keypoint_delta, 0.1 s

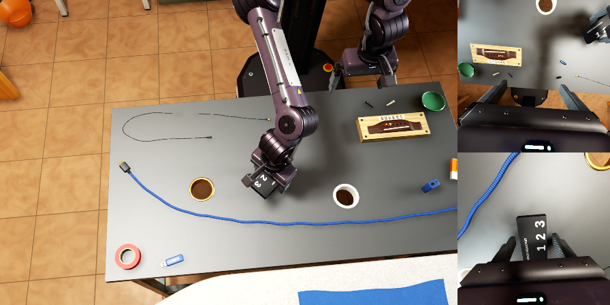R 97 1012 374, 0 100 0, -73 0 68, 76. L 302 831 551, 0 100 0, -100 0 -9, 110. Camera 1027, -1 91 41, 100 2 0

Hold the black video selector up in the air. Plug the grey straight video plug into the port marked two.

R500499503500500499500500499 L500500500
